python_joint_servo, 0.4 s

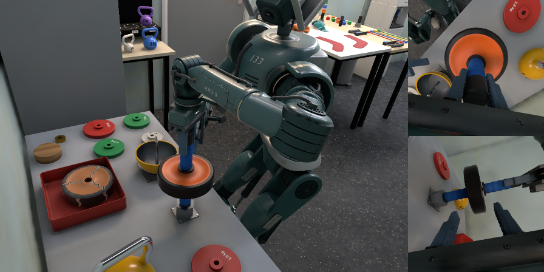R joints 21 37 -68 126 -140 8 -96, 297 85 930, 26 97 0, 0 0 100, 62. L joints 123 62 -108 127 109 -91 27, 342 240 1027, -1 1 -100, 58 82 0, 32. Torso joints 371. Base. Camera 441 909 1507, -17 -82 -55, -98 17 6
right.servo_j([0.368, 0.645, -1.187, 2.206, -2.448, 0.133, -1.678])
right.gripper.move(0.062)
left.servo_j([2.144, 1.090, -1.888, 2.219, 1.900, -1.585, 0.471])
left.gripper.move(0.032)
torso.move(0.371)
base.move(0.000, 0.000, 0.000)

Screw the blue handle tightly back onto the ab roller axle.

right.servo_j([0.369, 0.646, -1.190, 2.203, -2.448, 0.128, -1.679])
left.servo_j([2.104, 1.101, -1.844, 2.227, 1.883, -1.596, -0.412])
left.gripper.move(0.000)
torso.move(0.372)
